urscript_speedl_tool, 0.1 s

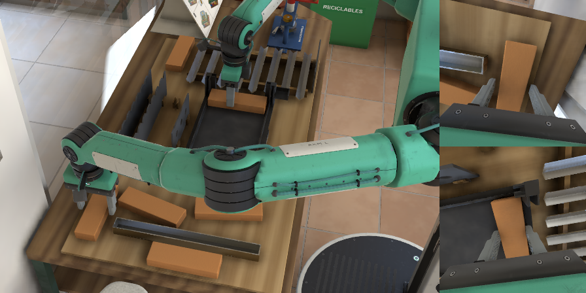R 56 1056 1262, 0 100 0, 22 0 98, 50. L -268 1084 886, 0 100 0, -98 0 21, 66. Base. Camera 1121, 1 71 71, 100 -2 0

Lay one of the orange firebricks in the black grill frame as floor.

speedl(in_tool([0.001, 0.001, 0.006, 0.00, 0.00, 0.00]), a=5) # right
rq_move(163) # right
speedl(in_tool([0.000, 0.000, 0.000, 0.00, 0.00, 0.00]), a=5) # left
rq_move(102) # left
set_base([0.000, 0.000, 0.00])
